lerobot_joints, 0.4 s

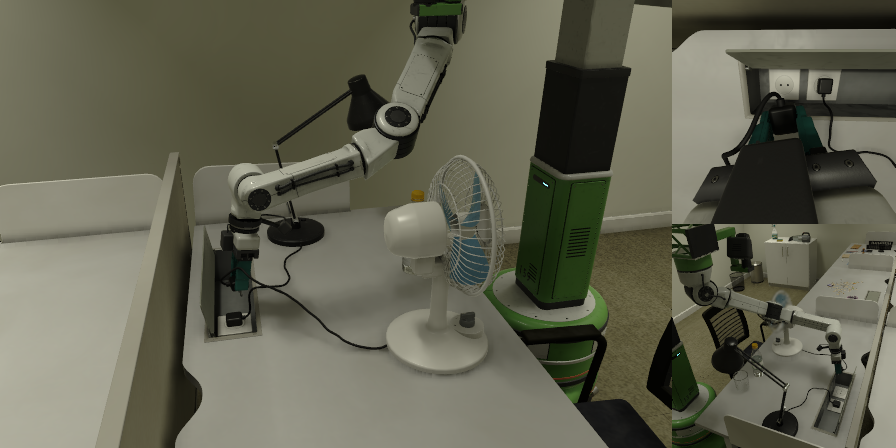R joints -61 56 76 51 -54 -69 -1, 874 290 840, 17 5 -98, 19 -98 -2, 35. Torso joints 543. Camera 856 1382 1473, -16 -89 -42, -98 19 -2
{"j1.pos": -60.5, "j2.pos": 56.2, "j3.pos": 75.7, "j4.pos": 51.2, "j5.pos": -53.7, "j6.pos": -68.9, "j7.pos": -0.9, "grip.pos": 37, "t1.pos": 543.5}

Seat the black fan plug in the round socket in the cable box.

{"j1.pos": -55.8, "j2.pos": 57.6, "j3.pos": 72.0, "j4.pos": 41.2, "j5.pos": -58.8, "j6.pos": -66.0, "j7.pos": 16.5, "grip.pos": 0, "t1.pos": 543.5}
